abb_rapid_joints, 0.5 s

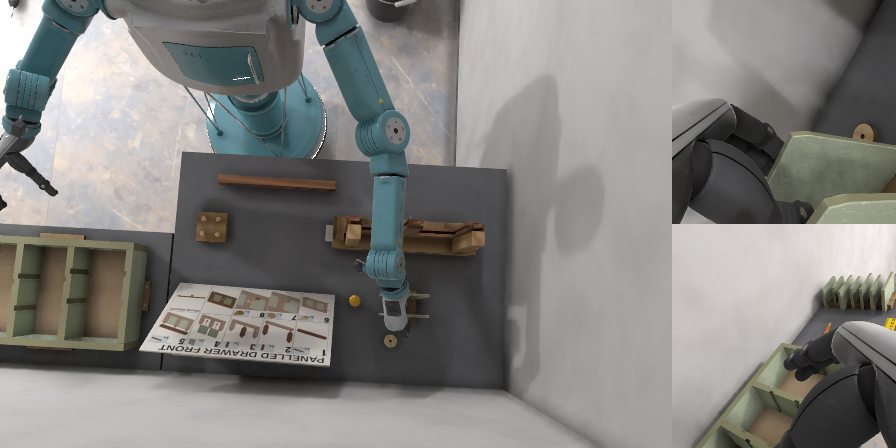R joints 38 39 -3 141 16 -115 113, 486 -339 1165, 78 29 -55, 26 -96 -13, 96, tips 15 -12 123, 21 106 124, 4 106 125. L joints 67 33 -47 42 28 -49 3, 692 477 915, 5 42 -90, -100 0 -5, 22, tips 15 -28 125, 24 -65 126, 6 -65 125. Torso joints 330. Base. Camera 637 298 2244, -12 0 -99, -5 100 0
T_ROB_R: MoveAbsJ [37.9,39.2,-3.0,140.9,16.1,-114.9,113.3], vmax, fine, tool0;
T_ROB_R: g_MoveTo 96.0;
T_ROB_R: Set_thumb [15.0,-12.0,123.1];
T_ROB_R: Set_index [21.2,105.6,124.2];
T_ROB_R: Set_middle [4.0,106.3,125.3];
T_ROB_L: MoveAbsJ [67.3,32.8,-47.2,41.8,28.1,-48.6,3.2], vmax, fine, tool0;
T_ROB_L: g_MoveTo 21.7;
T_ROB_L: Set_thumb [14.9,-28.3,124.5];
T_ROB_L: Set_index [24.0,-64.9,125.7];
T_ROB_L: Set_middle [5.9,-65.1,125.5];
Set_torso [329.9];
Set_base [0.0,0.0,0.0];

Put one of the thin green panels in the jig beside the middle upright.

T_ROB_L: MoveAbsJ [67.1,32.5,-47.2,41.1,27.8,-47.8,3.3], vmax, fine, tool0;
T_ROB_L: g_MoveTo 11.7;
T_ROB_L: Set_thumb [14.9,-34.3,124.5];
T_ROB_L: Set_index [24.0,-58.9,125.7];
T_ROB_L: Set_middle [5.9,-60.1,125.5];
Set_base [0.0,-0.1,0.0];
